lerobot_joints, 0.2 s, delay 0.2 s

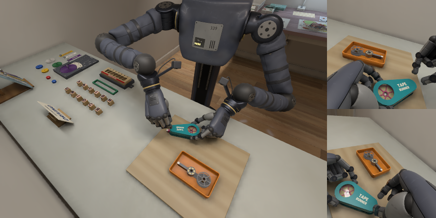R joints 78 35 -78 105 67 -59 54, 538 1 76, -15 31 -94, 91 42 0, 5, tips 15 32 124, 16 61 126, 6 43 74, -10 40 66, -22 39 60. L joints 17 35 -26 128 29 -64 80, 507 88 38, 20 -73 -65, -96 -26 0, 33, tips 15 -13 125, 15 -79 126, 6 -45 63, -10 -43 55, -22 -42 50. Torso joints 589. Base. Camera 859 141 535, -60 -31 -74, -43 90 -3
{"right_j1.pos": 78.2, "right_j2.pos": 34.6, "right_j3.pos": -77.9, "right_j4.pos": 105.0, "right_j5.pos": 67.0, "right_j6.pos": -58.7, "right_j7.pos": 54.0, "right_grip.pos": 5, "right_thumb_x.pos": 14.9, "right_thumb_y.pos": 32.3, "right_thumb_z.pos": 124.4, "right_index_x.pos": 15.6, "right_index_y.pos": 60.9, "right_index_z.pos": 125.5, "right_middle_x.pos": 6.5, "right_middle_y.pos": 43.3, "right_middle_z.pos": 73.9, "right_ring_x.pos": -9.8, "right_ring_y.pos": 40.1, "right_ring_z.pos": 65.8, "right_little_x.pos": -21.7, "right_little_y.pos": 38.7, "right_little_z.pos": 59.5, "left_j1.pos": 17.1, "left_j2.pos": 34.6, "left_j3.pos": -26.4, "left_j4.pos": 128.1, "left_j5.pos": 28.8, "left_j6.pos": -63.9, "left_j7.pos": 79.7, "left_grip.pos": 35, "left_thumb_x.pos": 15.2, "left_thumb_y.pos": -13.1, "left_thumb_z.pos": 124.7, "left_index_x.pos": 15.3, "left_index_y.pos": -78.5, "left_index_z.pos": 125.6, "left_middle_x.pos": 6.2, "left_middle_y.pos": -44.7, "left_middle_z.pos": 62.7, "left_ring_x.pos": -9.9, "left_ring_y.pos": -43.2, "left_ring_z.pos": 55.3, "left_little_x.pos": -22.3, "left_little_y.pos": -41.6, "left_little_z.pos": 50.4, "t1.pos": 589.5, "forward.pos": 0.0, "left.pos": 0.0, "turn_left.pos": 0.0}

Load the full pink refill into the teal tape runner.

{"right_j1.pos": 78.2, "right_j2.pos": 34.6, "right_j3.pos": -77.9, "right_j4.pos": 105.1, "right_j5.pos": 67.0, "right_j6.pos": -58.7, "right_j7.pos": 54.0, "right_grip.pos": 5, "right_thumb_x.pos": 15.3, "right_thumb_y.pos": 33.1, "right_thumb_z.pos": 123.9, "right_index_x.pos": 15.4, "right_index_y.pos": 61.0, "right_index_z.pos": 125.7, "right_middle_x.pos": 6.4, "right_middle_y.pos": 43.3, "right_middle_z.pos": 73.5, "right_ring_x.pos": -9.9, "right_ring_y.pos": 40.2, "right_ring_z.pos": 65.6, "right_little_x.pos": -21.2, "right_little_y.pos": 39.2, "right_little_z.pos": 59.3, "left_j1.pos": 14.9, "left_j2.pos": 34.9, "left_j3.pos": -25.7, "left_j4.pos": 127.5, "left_j5.pos": 29.2, "left_j6.pos": -60.2, "left_j7.pos": 79.1, "left_grip.pos": 19, "left_thumb_x.pos": 15.8, "left_thumb_y.pos": -28.1, "left_thumb_z.pos": 122.8, "left_index_x.pos": 16.5, "left_index_y.pos": -62.9, "left_index_z.pos": 123.4, "left_middle_x.pos": 6.2, "left_middle_y.pos": -44.7, "left_middle_z.pos": 62.6, "left_ring_x.pos": -10.0, "left_ring_y.pos": -43.4, "left_ring_z.pos": 55.1, "left_little_x.pos": -21.8, "left_little_y.pos": -41.7, "left_little_z.pos": 50.8, "t1.pos": 589.5, "forward.pos": -0.1, "left.pos": 0.0, "turn_left.pos": 0.0}
